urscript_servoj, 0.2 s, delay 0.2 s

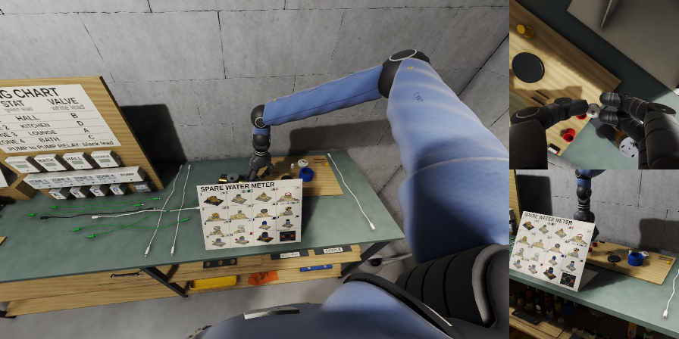R joints 96 38 -118 105 -65 -2 45, 728 -227 100, 0 0 -100, -33 94 0, 16, tips 0 -20 158, 15 17 160, -15 18 160. Torso joints 827. Base. Head -16 46. Camera 135 -29 824, 66 -19 -72, -28 -96 0
servoj([1.6738, 0.6713, -2.0646, 1.8243, -1.1362, -0.0338, 0.7873])
rq_move(229)
set_thumb([0.000, -0.020, 0.158])
set_index([0.015, 0.017, 0.160])
set_middle([-0.015, 0.018, 0.160])
set_torso([0.827])
set_base([0.000, 0.000, 0.0000])
set_head([-0.2790, 0.8027])

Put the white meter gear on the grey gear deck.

servoj([1.6636, 0.5157, -2.0262, 1.7081, -1.1469, 0.0142, 0.8616])
rq_move(230)
set_middle([-0.015, 0.017, 0.159])
set_torso([0.829])
set_base([0.000, 0.000, 0.0002])
set_head([-0.2767, 0.8032])
